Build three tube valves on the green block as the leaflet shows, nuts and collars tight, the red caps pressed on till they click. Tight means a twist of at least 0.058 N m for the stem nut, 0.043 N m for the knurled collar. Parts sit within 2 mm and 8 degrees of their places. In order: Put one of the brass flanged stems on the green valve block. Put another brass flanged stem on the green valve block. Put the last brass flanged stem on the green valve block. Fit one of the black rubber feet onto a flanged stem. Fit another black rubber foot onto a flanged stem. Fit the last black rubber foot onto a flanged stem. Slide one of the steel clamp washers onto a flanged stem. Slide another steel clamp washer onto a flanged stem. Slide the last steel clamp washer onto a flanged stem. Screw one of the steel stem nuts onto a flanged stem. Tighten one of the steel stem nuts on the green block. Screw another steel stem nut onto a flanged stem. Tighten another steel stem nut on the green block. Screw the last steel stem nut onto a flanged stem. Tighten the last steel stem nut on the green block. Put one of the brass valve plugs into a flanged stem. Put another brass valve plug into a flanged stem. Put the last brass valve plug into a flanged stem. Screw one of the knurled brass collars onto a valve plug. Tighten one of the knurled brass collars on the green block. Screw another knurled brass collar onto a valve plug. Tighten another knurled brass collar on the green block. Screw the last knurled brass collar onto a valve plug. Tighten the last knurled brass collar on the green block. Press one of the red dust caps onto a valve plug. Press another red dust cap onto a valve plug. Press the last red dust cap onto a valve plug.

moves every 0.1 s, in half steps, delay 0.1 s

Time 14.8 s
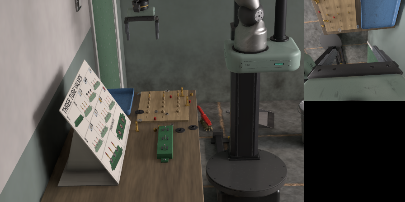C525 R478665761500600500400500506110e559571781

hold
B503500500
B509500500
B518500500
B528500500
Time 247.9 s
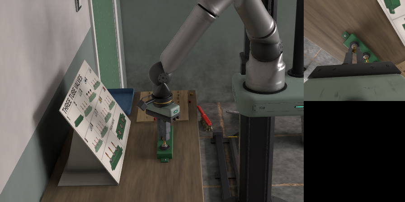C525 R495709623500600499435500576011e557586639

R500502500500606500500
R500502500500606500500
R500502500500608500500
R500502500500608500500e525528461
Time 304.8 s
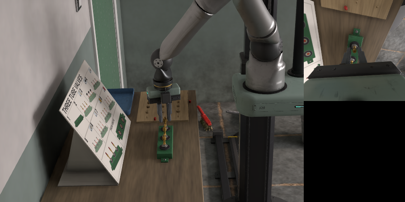C525 R496708656500600500595500531020e557584641

R500500500500390500500
R500500500500390500500
R500500500500390500500
R500500500500390500500
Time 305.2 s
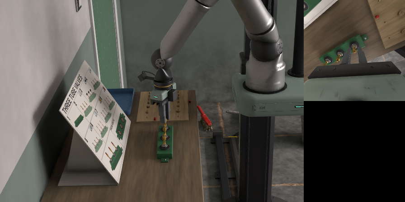C525 R496708656500600500539500592020e553579651

R500500500500390500500
R500500500500390500500
R500500500500390500500e489494528
R500500500500390500500
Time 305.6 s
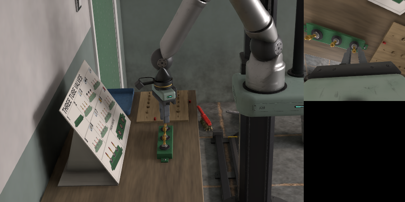C525 R496708656499600500456500590020e550577660

R500500500500388500500
R500500500500390500500
R500500500500390500500
R500500500500390500500
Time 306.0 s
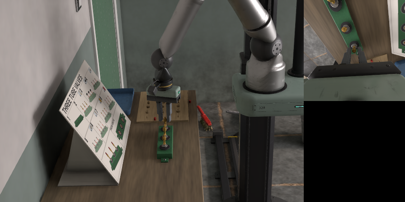C525 R496708656500600500403500525020e548576667

R500500500500408500480
R500500500500452500500
R500500500500486500500
hold
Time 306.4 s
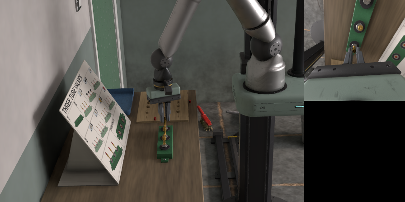C525 R496708656500600500404500471011e545575672

hold
hold
R500500500500548500500
R500500500500594500500
R500500500500608500500
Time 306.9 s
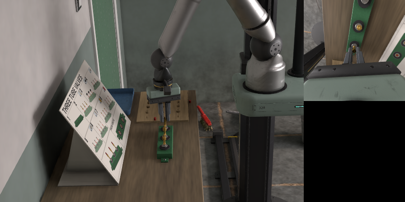C525 R496708656500600500401500486011e546575671

R500500500500608500500
R500500500500608500500
R500500500500608500500
R500500500500608500500
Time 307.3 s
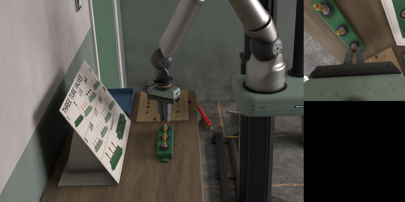C525 R496708656500600500423500564011e549576664

R499500498500608500500
R499500498500608500500
R500500500500608500500
R500500500500608500500
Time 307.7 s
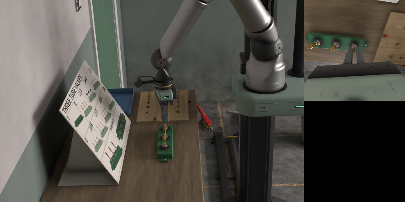C525 R496708656500600500496500600011e551578656

R500500500500608500500e515516455
R500502500500608500500
R500502500500608500500
R498500501500608500500
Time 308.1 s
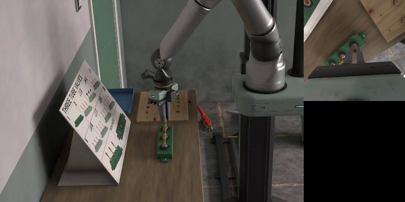C525 R496708656500600500572500569011e555581647

R500500500500608500500
R500500500501608502500
R500500500501608502500
R500502500500608500500
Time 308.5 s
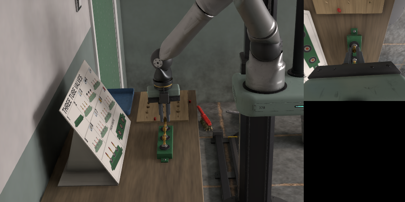C525 R496708656500600500600500493011e558586638

R498502501500608500500
R498500501500608500500
R500500500500608500500e515540455
R500500500500608500500
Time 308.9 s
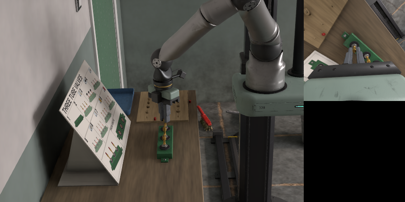C525 R496708656500600500561500421011e561592629

R500502500502600499500
R498502501502560499500
R500500500501520502500
R500500500
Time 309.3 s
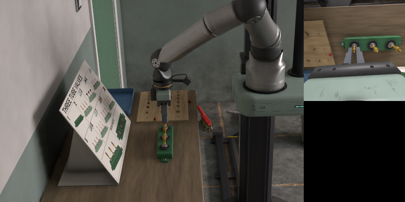C525 R496709656501600500498500400011e563600622

hold
R500500500500500500510
R500500500500500500509
hold
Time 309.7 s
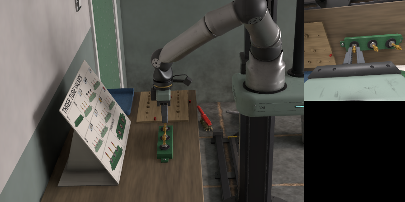C525 R496709656500600500496500400021e564600622

hold
R500500500500492500500
R500500500500452500500
R500498500500412500500
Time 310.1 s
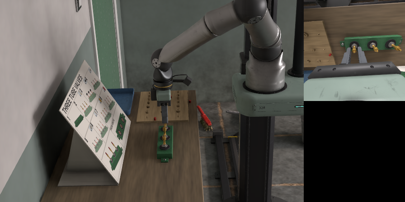C525 R496709656500600500504500400020e563599622

R500498500500396500500
R500500500500392500500
R500500500500392500500
R498500501500392500500
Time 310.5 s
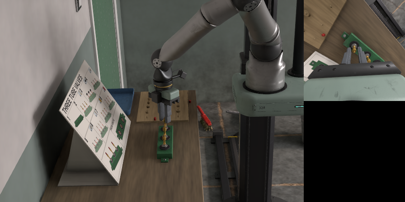C525 R496709656500600500575500433020e561592630

R500500500500392500500
R500500500500392500500
R501498502500392500500e487478536
R500498500500392500500
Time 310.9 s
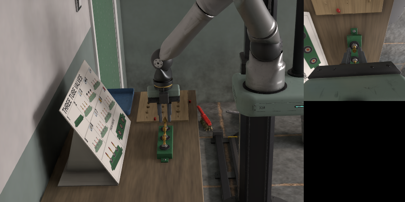C525 R496708656500600500599500511020e558585639

R500500500500392500500
R498500501500392500500
R500500500500392500500
R502500499500392500500
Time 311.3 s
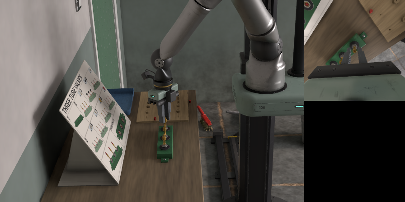C525 R496708656500600500558500581020e554581648

R500500500500392500500
R500500500500392500500
R500500500500392500500
R500500500500392500500
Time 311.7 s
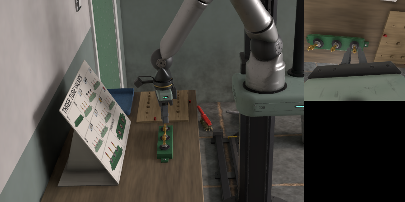C525 R496708656500600500478500598020e551578656

R500500500500392500500
R500500500500392500500
R500500500500392500500
R500500500500392500500
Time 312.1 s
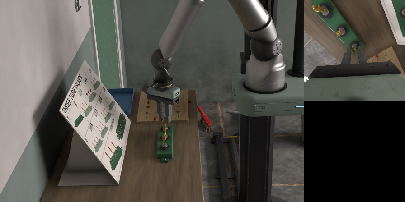C525 R496708656500600500413500549020e548576664

R500500500500392500500
R500500500500400500480
R500500500500438500500
hold
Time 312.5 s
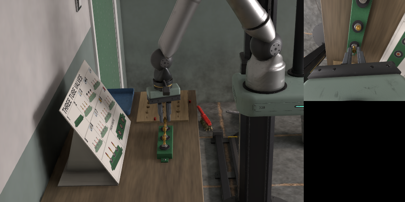C525 R496708656500600500403500475011e545575671

hold
hold
hold
R500500500500546500500
R498500501500594500500
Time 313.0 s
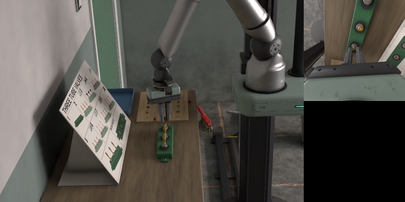C525 R496708656500600500404500472011e545575672

R500500500500608500500
R500500500500608500500
R500500500501608502500e517506459
R500500500500608500500
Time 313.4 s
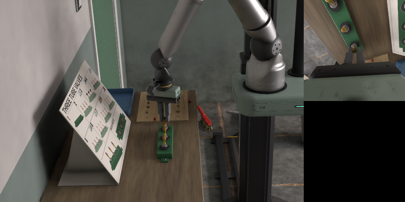C525 R496708656500600500412500547011e547576666

R500500500500606500500
R500500500500608500500
R500500500500608500500
R500500500500608500500
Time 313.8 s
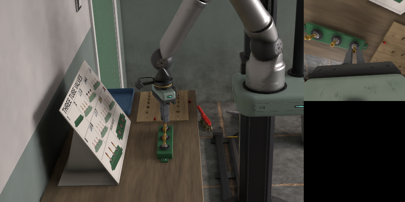C525 R496708656500600500476500597011e551577658

R500500500500608500500
R500502500500608500500
R500502500500608500500
R500500500500608500500
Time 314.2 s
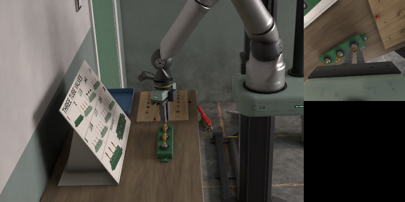C525 R496709656500600500556500583011e554580649

R500500500500608500500
R500502500500608500500e517526452
R500502500500606500500
R500500500500606500500
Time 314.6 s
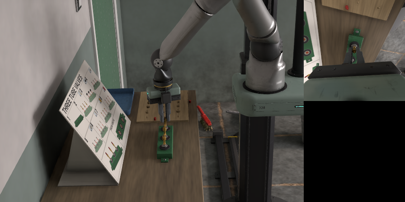C525 R496709656500600500599500513011e557585640

R500500500500608500500
R500502500500608500500
R500502500500608500500
R498500501500608500500
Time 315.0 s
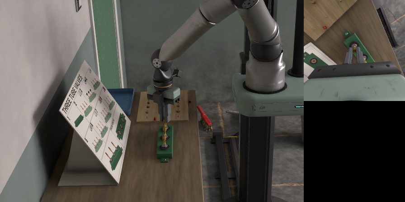C525 R496709656500600500577500436011e560591631

R498500501502608499500
R500502500503602501500
R500502500501562502500e510526475
hold
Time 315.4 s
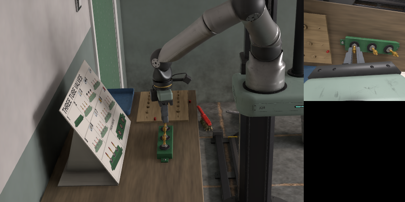C525 R496709656500600500505500400011e563599623

R498500501500502500500
hold
hold
R500500500500500500510
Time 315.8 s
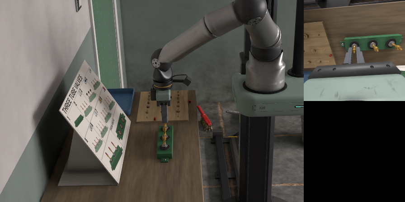C525 R496709656500600500496500400011e563600621

R500500500500500500509
hold
hold
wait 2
R500500500500492500500
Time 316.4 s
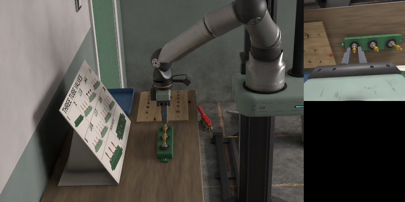C525 R496709656500600500496500400020e563600621

R500500500500454500500
R500500500500412500500
R500498500500394500500
R500498500500392500500
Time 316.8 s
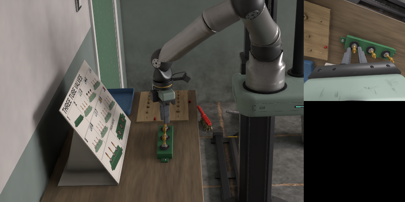C525 R496709656500600500541500409020e562596625

R500500500500392500500
R498500501500392500500
R498500501500392500500
R500500500500392500500e487476536
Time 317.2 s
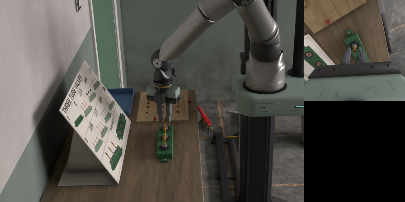C525 R496709656500600500595500470020e559589634

R500500500500392500500
R502500499500392500500
R500500500500392500500
R500500500499392498500
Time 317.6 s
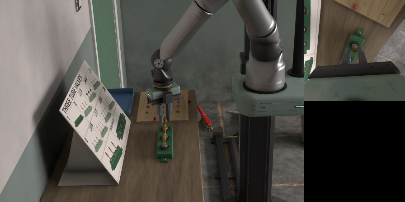C525 R496709656500600500586500551020e556583643

R500498500499392498500
R500498500500392500500
R500500500500392500500
R500500500500394500500
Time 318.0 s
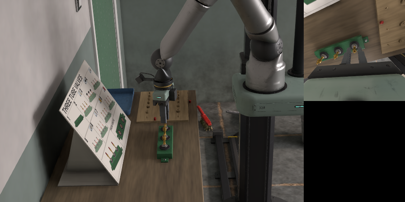C525 R496708656500600500519500598020e553579652

R500500500500394500500
R500500500500392500500
R500500500500392500500
R500500500500392500500
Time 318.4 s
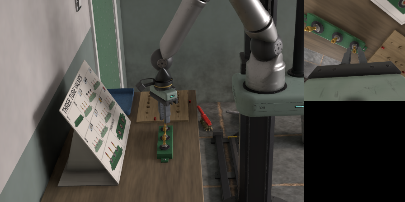C525 R496709656500600500440500580020e550577660

R500500500500392500500
R500500500500392500500
R500500500500392500500
R500500500500400500480
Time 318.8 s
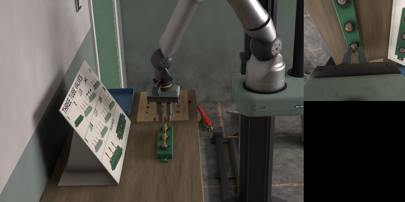C525 R496709656500600500400500509020e547576668

R500500500500440500500
R500500500500480500500
hold
hold
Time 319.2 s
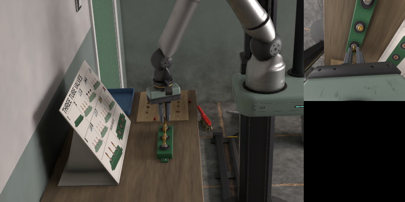C525 R496709656500600500404500471011e545575672

hold
R500500500500548500500e508502479
R501500502500594500500
R502502499500606500500
R500502500500606500500
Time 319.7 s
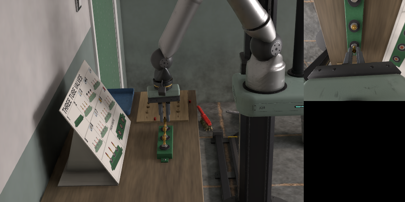C525 R496709656500600500400500507011e547576668

R500502500500608500500
R500502500500608500500
R500502500500608500500
R500502500500606500500
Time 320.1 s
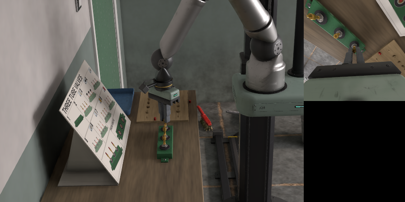C525 R496709656500600500438500578011e549577661

R500502500500606500500
R500502500500608500500
R500502500500608500500
R500502500500608500500
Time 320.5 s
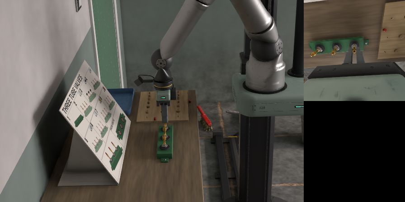C525 R496709656500600500516500599011e552579653

R498502501500608500500
R500502500500606500500e515522453
R500502500500606500500
R500502500500608500500
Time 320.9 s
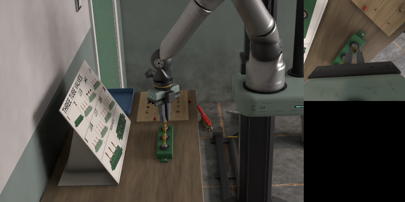C525 R496709656500600500584500554011e556583644

R500502500500608500500
R500504500500608500500
R500504500500606500500
R500504500502606499500
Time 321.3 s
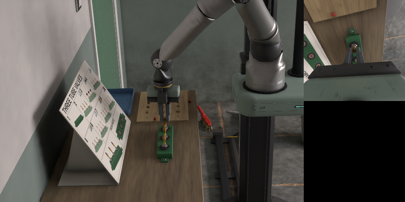C525 R496709656500600499597500474011e559588635

R500504500502608499500
R500504500500600500500
R500504500500562500500
hold
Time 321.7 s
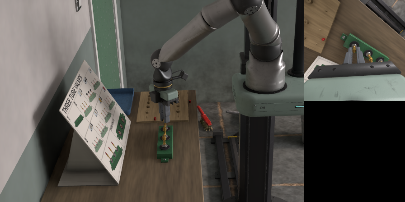C525 R496709656500600499549499413012e562595627

R501502502500504500500
hold
R501502502502502499500
R500502500502520499500
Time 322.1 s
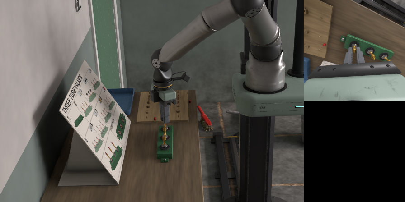C525 R496709656500600499540499408011e562595626

R500502500500534500500
R500502500500524500500
hold
hold
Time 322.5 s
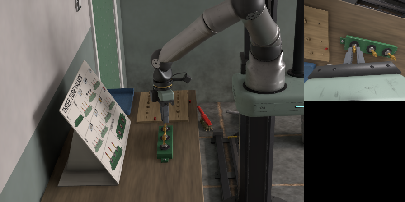C525 R496709656500600500524500403011e562597624

R500502500500500500510
R500502500500500500509
hold
hold
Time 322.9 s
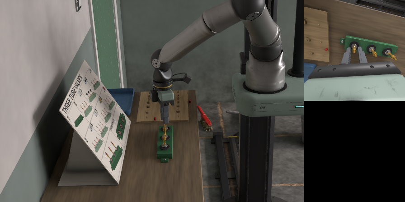C525 R496709656500600500523500403020e562597624

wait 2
R501496502
R499472503500494500500e514490503
R498452508500482500500
R493462523500450500500
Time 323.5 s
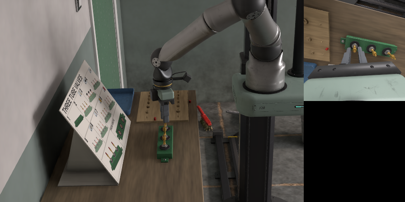C525 R496706656500600500525500403020e564596624

R487484536500418500496
R484504543500404500500
R486518542500402500500
R486522542500400500500
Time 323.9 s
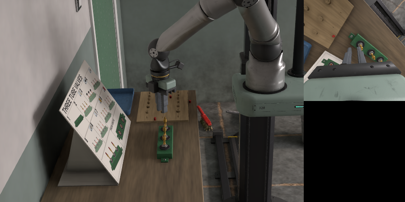C525 R494702663500600500572500430016e560589634

R484522543500400500500
R484522543500402500500
R486522542500402500500
R486522542500402500500
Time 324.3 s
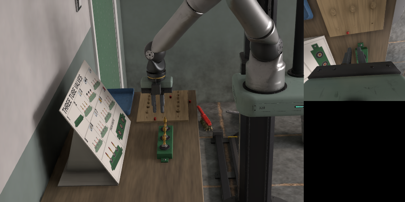C525 R491707673500600500600500499016e549585646

R486522542500404500500
R489518535500420500500
R493514526500440500500
R496508512500468500500
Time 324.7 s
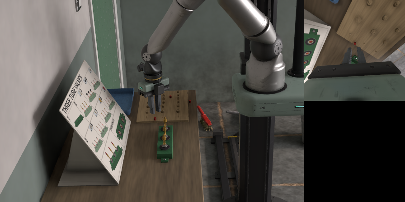C525 R488712681500600500577500564016e541584658

R498502504
hold
R500500500500500500500
hold
R500502500
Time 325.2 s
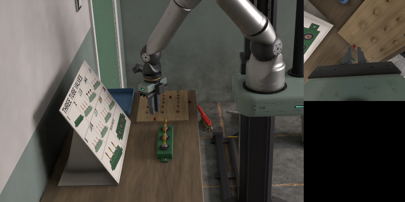C525 R487713683500600500566500575016e539584660

R500520500
R500540500
R500536500
R500522500
